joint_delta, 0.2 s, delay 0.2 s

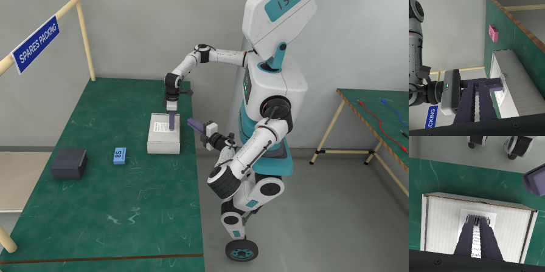R joints 86 18 -92 88 -94 86 64, 469 -40 83, 0 0 -100, -11 99 0, 13. L joints 66 51 -123 138 -58 -54 22, 372 7 155, 68 -73 -9, -10 3 -99, 8. Torso joints 361. Base. Camera 337 1004 927, -3 -76 -65, -99 -4 10

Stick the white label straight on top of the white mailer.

R537531526531534539499540 L527547493533502523502540 B500500500
